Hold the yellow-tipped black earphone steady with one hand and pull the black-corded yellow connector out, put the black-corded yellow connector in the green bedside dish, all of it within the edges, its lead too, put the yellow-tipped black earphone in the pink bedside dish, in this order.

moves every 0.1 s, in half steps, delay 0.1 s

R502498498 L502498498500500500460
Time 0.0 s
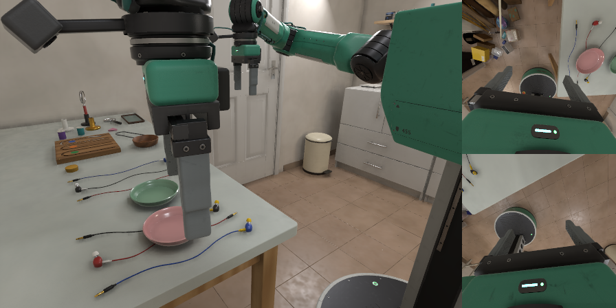C522 R510531450501600500467500595110e556492529 L487535307500600499468501595110e567492260

L502504504502500500460
L499514514506500503460
L493532530514500505460
L486550547523500508460
L482566563529500511475
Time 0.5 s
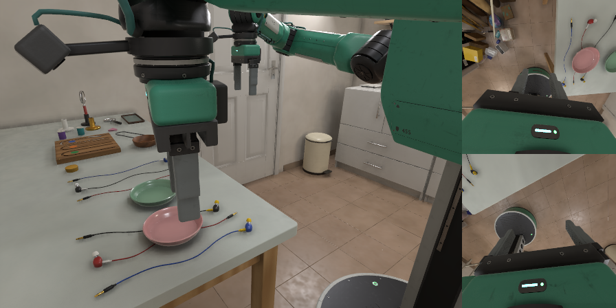C522 R510531450501600500467500595110e556492529 L485541313497600509468491594026e566497260

L480576572535498513500
L477580574537498513500e493574505
L477582576537498513500
L477576574535500513500
L480574569531500513500
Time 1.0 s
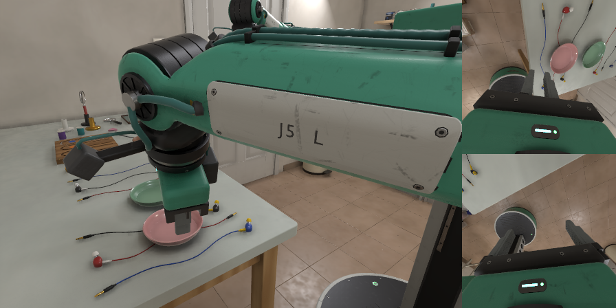C522 R510531450501600500467500595110e556492529 L478562332487591539470459586021e565517262

L483570559523500510500
L486562551516500505500
L489552539510500503500e490534527
L494538526504498502500
L499518510
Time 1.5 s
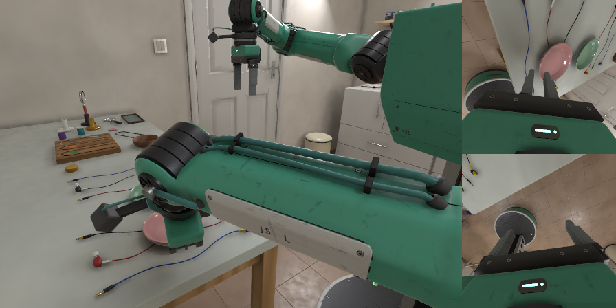C522 R509531450501600500467500595110e556492529 L474577344483585550472447580021e563529267

L502506502
hold
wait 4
L504496498
hold
hold
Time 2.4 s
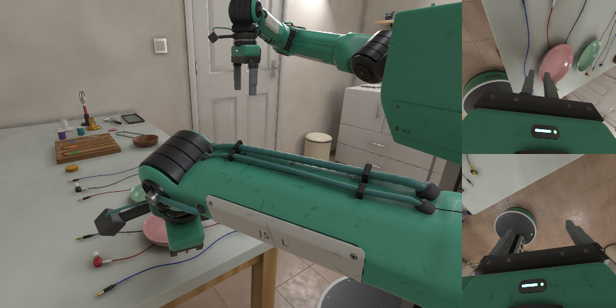C522 R510531450501600500467500595110e556492529 L474578345483585550472447580021e563529268

hold
L502502502
L501508506
L501514512
L499518514
L499520516
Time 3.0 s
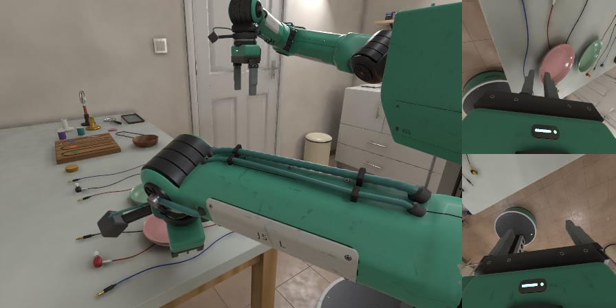C522 R510531450501600500467500595110e556492529 L474581347483585550472447580021e562531269

L499520514500502500500
L499516512
L499512508
hold
L502500500
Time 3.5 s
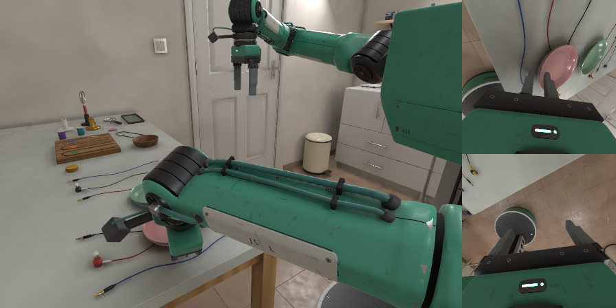C522 R510531450501600500467500595110e556492529 L473585350483585550473447580021e561533272

L502498498500500500480
hold
hold
hold
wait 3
L504492498500500502500
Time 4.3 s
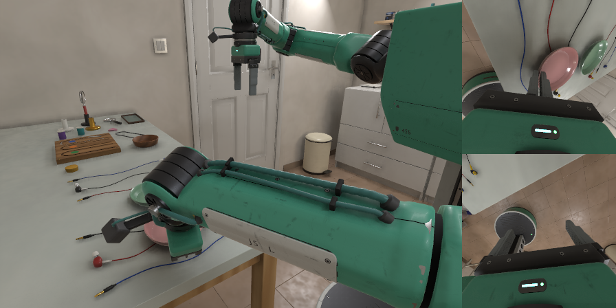C522 R510531450501600500467500595110e556492529 L473585350483585550472447580004e561533272

L504484498
L502478496
L502478496
L502486498
hold
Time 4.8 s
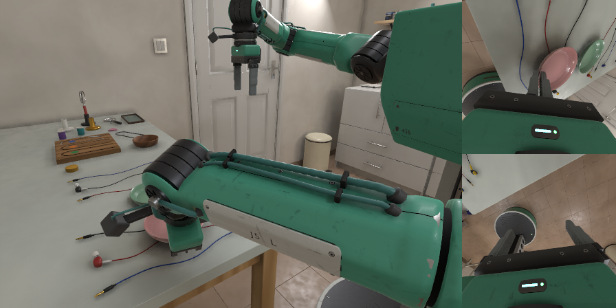C522 R510531450501600500467500595110e556492529 L473582349483585550473447581004e561532271

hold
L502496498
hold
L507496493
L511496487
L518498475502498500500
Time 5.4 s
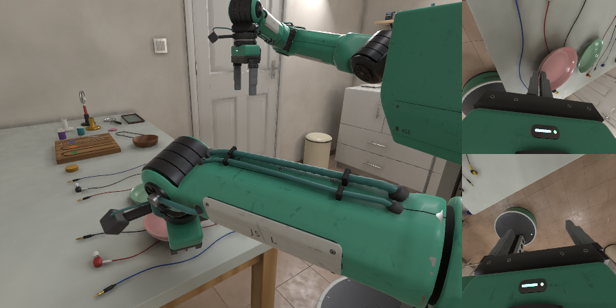C522 R510531450501600500467500595110e556492529 L474581348483585550473447580004e562531270

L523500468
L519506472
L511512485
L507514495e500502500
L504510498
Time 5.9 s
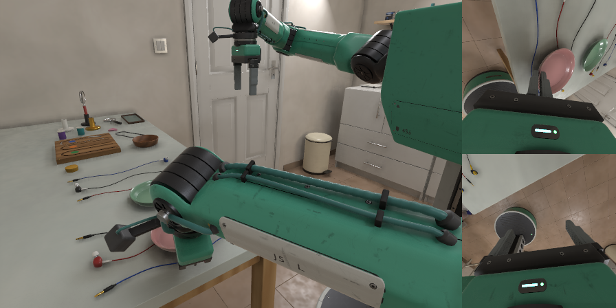C522 R510531450501600500467500595110e556492529 L477584343483585550472447580004e566533265

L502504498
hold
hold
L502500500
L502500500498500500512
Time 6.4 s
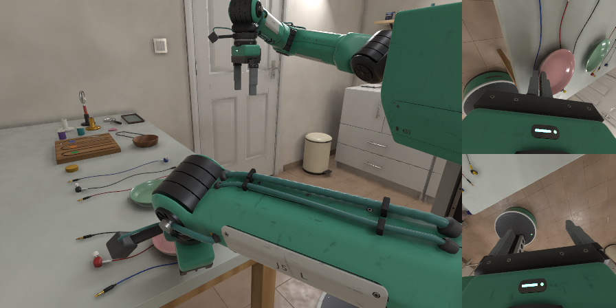C522 R510531450501600500467500595110e556492529 L477585343482584551472446580004e566533265

hold
hold
hold
R504498498500500500460 L502496498
R501498494500502500460 L505488492
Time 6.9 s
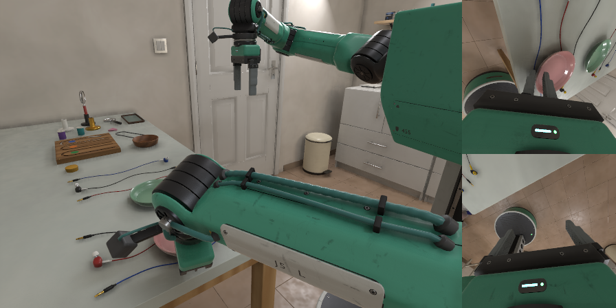C522 R510531450501600500467500595110e556492529 L477585343482585550472447580016e566533265

R495500490500504498460 L507476487
R491502485502506498460 L512458479
R487504483502506496464 L518446481496502500528
R482506476503510494500 L525454514486506499500
R475508470503514494500 L531472557474512498500
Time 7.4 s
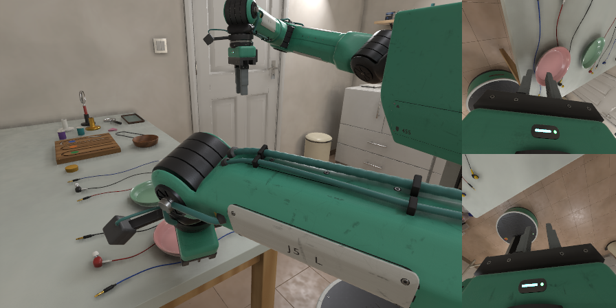C522 R506532446505600501473500596030e551487525 L480575341483587547473450583044e567527262

R469512465503516492500 L533490585468514497500
R465514461503516490500 L532496595466514497500e441452573
R464514457503518490500 L532498595466514497500
R466512455503518492500e453462446 L532498593466514497500
R469510459503516494500 L530502589468514497500
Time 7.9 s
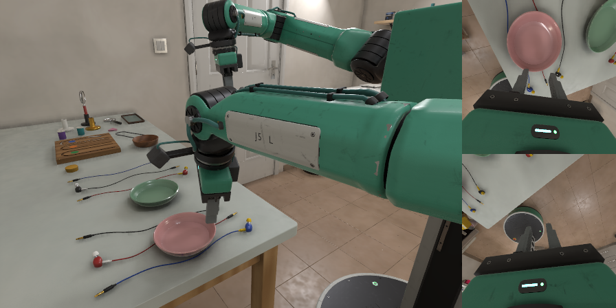C522 R497536436513599503488499599030e539478514 L488575364490597520484478596044e553516281

R473508466503514494500 L527508581470514499500
R478506474501512494500 L524522566474510498500
R486504479500508496500 L519532554480508498500
R489502483500506498500 L515532535488506499500
R493500485500504498500 L510522521492504501500
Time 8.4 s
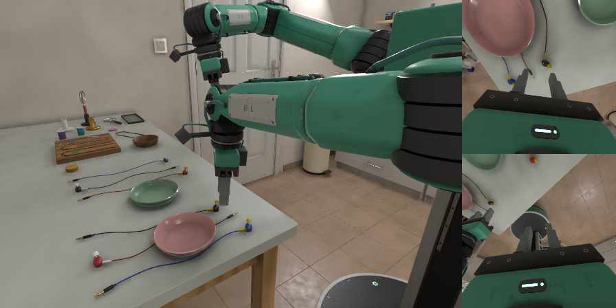C522 R491539430518598503498497600030e532475505 L493581381492600500492499600044e546514301

L507510509
R500500496500502500500
R502498500
hold
hold
hold
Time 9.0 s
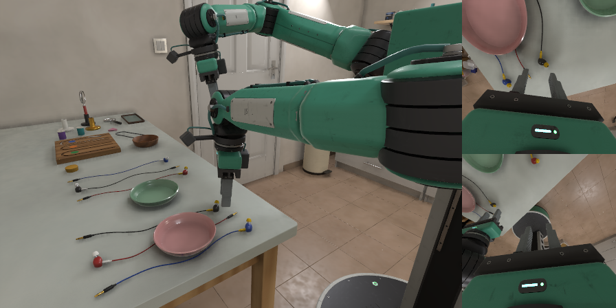C522 R490539429519598503499498600030e532475505 L494582382492600499493501600044e545515303

R504496498
R506496499
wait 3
L500500500
L500504502
L500508504
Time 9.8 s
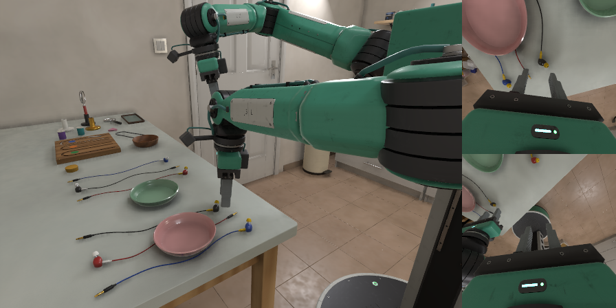C522 R490539429519598503499498600030e532475505 L494583382492600499493501600044e545515303

L498508504
L498508504
L498508504
L498508502502500500500
L498506500
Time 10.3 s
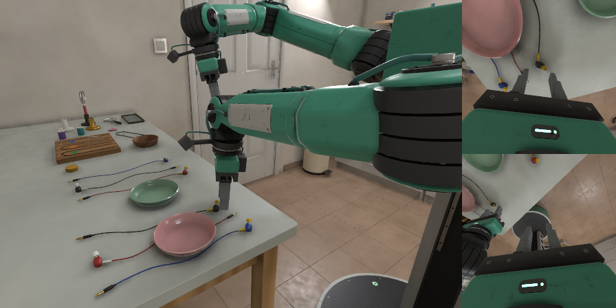C522 R490539429519598503499498600030e532475505 L493586383492600499493500600044e545517305

L498504500
L498504500
L498506500
L496506498
L496504498e499498506
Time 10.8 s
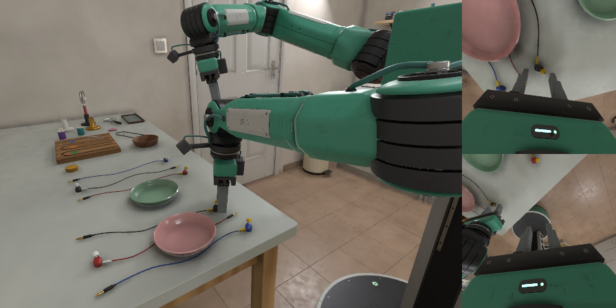C522 R490539429519598503499498600030e532475505 L492587383492600499493500600044e545518305

L498504498
L498504498
L498506498
L496506498
L498506500
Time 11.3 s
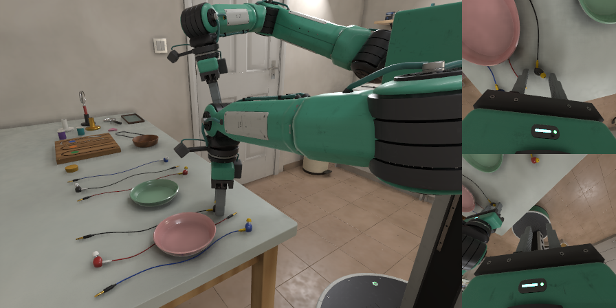C522 R490539429519598503499498600030e532474505 L490589383492600499493500600044e545518306

L498506500
L502498498
hold
hold
hold
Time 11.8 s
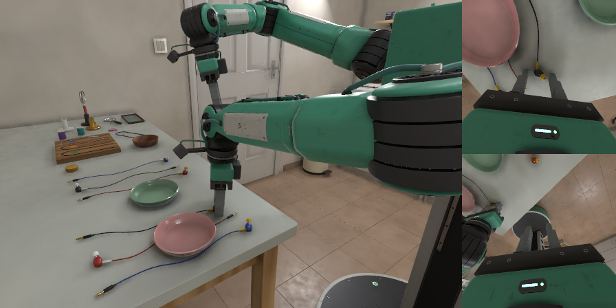C522 R490539429519598503499498600030e532474505 L490589383492600499493500600044e545519307

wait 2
L504498500
L504496500500500500460
L502496500500500500460
L502496500500500500460
L502498498
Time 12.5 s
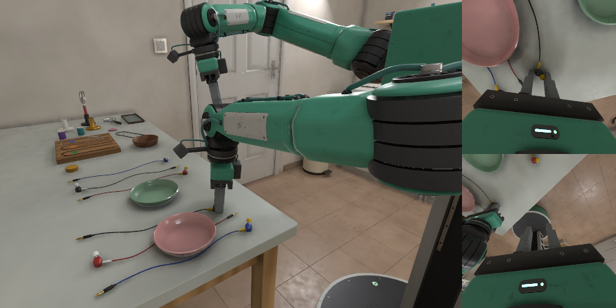C522 R490539429519598503499498600030e532474505 L490589383492600499493500600020e545519307

hold
L502498498
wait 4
R499502488500504498500 L502490498500502502500
R494506473502508496500 L500480496500502504500
R490512453505514494500 L499464490501504506500
R486516435505518490500 L497452484501508508500
